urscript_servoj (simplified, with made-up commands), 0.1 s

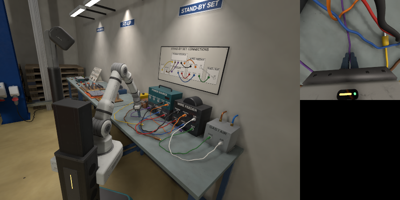R joints 8 27 109 -18 42 88, 558 -115 36, 2 -21 -98, -99 -12 1, 5. Torso joints 439. Base. Camera -637 -457 616, 93 19 -31, 23 -97 7
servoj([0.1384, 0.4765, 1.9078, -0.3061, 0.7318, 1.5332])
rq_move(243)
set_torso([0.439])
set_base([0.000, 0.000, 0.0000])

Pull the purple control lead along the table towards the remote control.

servoj([0.0679, 0.5232, 1.8123, -0.2892, 0.8083, 1.6539])
rq_move(254)
set_base([0.000, 0.000, 0.0003])
